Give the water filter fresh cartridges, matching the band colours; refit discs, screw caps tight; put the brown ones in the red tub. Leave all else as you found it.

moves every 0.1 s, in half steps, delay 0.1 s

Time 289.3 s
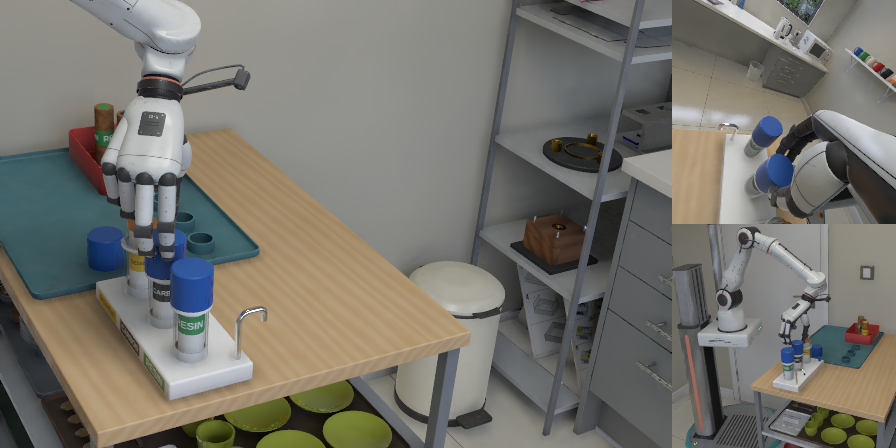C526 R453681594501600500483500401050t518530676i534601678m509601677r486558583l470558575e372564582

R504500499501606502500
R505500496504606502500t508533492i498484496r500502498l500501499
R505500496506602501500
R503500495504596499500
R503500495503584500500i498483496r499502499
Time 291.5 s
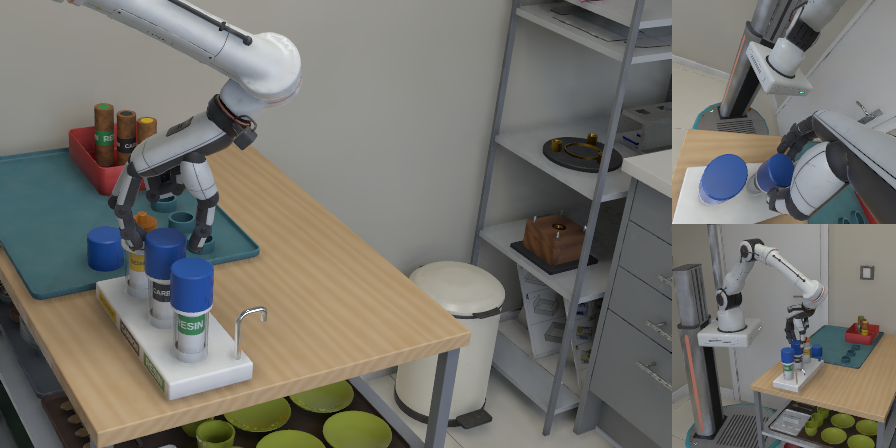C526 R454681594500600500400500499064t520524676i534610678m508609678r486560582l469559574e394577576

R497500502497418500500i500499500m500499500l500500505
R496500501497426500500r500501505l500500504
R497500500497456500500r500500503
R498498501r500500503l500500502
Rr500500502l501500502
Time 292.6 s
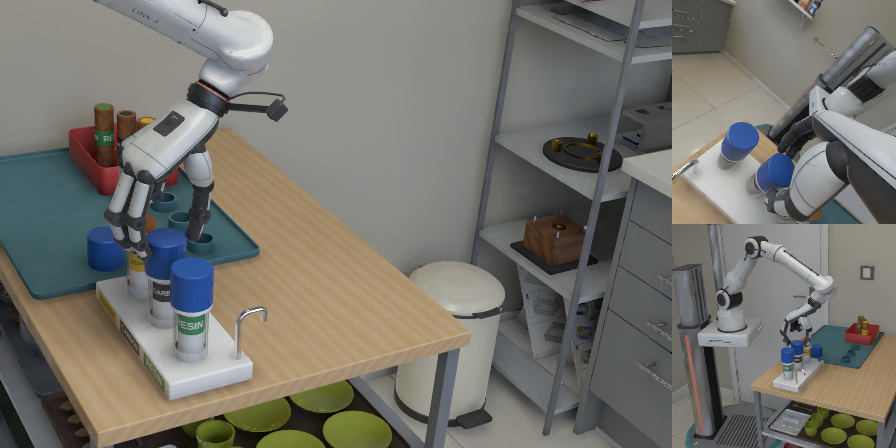C526 R454681594500600499423500437067t521522676i534611678m509610678r486557594l470555585e389575583

hold
Rt500506500i500494500m500494500
Rt500511500i500489500m500489500
Rt500512500i500488500m500488500
R497498500500504500500t500510500i500494500m500494500
R497500500500518500500t501504499i499498499m500497499r500500499l501500499
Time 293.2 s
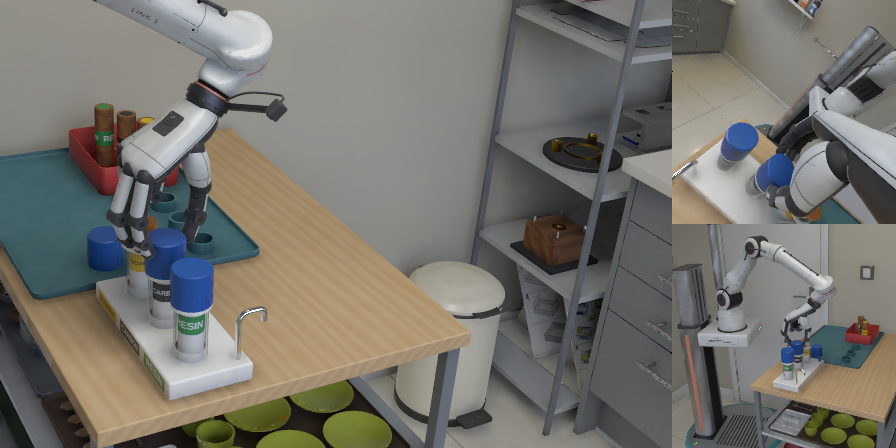C526 R454681594500600499422500437052t521529677i534602679m509602679r486557594l469555585e389575583

R499500498501532502500t502517496i498492498m499492497r500500496l501501497
R499500498503538500500t503529492i498486496m499486494l501501496
R499500498502538499500t504532492i498485497m499485495r500500496l501501496
R497498500500524500500t505532492i498482496m500482494r500500496l501501496
R497498500r500500496
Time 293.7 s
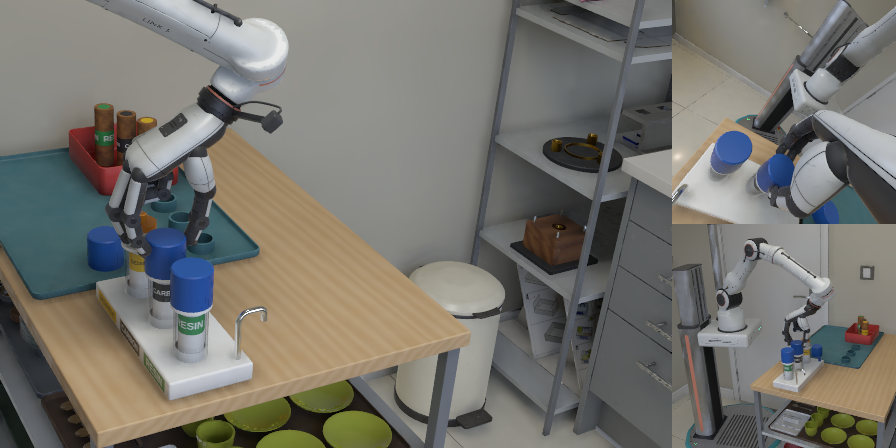C526 R454681594500600499407500462050t519531676i534601678m509602678r486557589l470557580e392577581

R497498500502502499500r500501496l500501497
Rt507532492m499483495r500501496l500501497
hold
R497498500500504500500r500501496l500501497
R497498500500520500500
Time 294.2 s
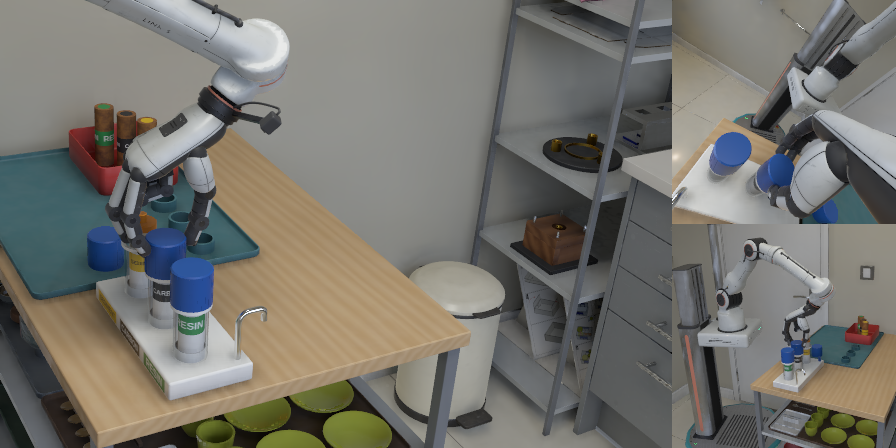C526 R454681594500600499407500463050t519531676i535601678m509602678r486558583l470558575e392577581

R499498498500536500500
R499498498501540502500r499502498l500501498
R499498498503538500500
R499498498502526499500t508533491
Rt512533492m499482494r500501499
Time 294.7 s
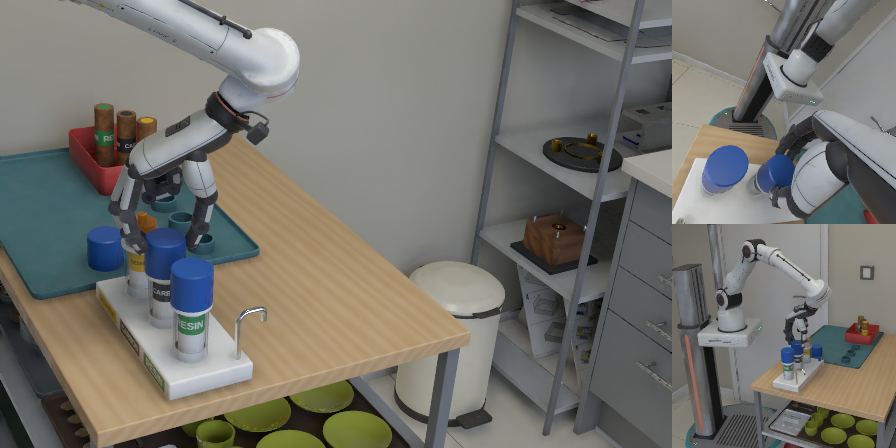C526 R454681594499600499400499491049t515531676i535600678m509603678r486560580l469560572e394578577

hold
Rt515533492
Rt512525495i497488498m499486496
Rt504509499i499496499m500495499
Rt499500500i500501500m500501500
Rt500499500i500501500m500501500
R498500501500502500500t500498500i500502500m500502500
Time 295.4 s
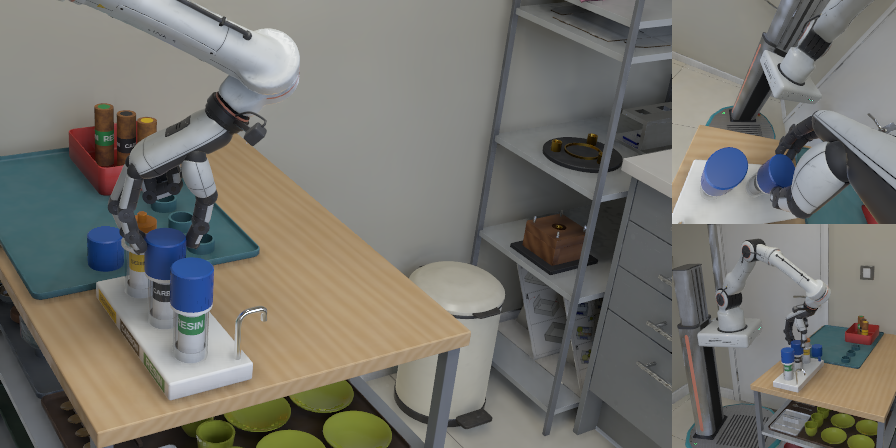C526 R454681594500600499400500493053t514529676i536602678m510604679r486561579l469560572e394577577

R498500501500500500500t500498500i500502500m500502500
R497496500502496499500t501495500i499505500m500505500r500499502l500499502
R497478500502486499500t504490500i499512500m499509500
R496458501500474500500t505491500i499510500m499507499r500497509l501497507
R485444517500454500500t505495500i499506500r500498506l502496506
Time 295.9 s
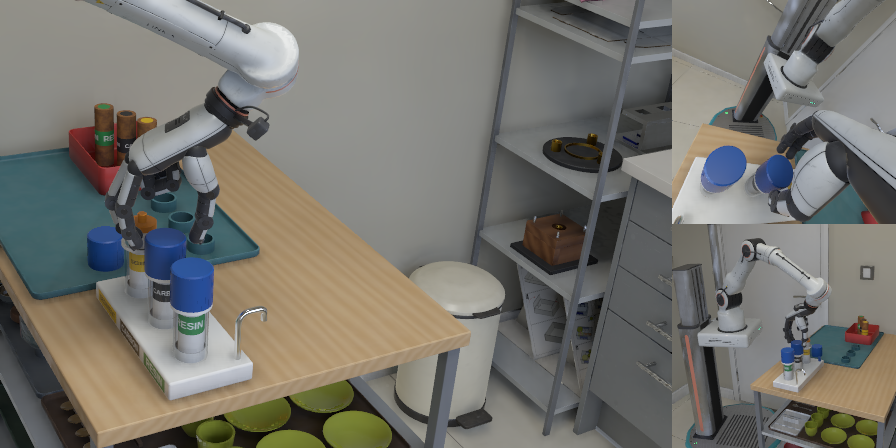C526 R454678594500600500401500486069t517522676i535612678m509612679r486560581l469559574e394577577

R475442536497436500500l501498507
R462460558497422500500r500500503l500499505
R452486571497414500500l500501504
R450500575497412500500r500500503l501500503
R452502571497412500500t501500500r500500503
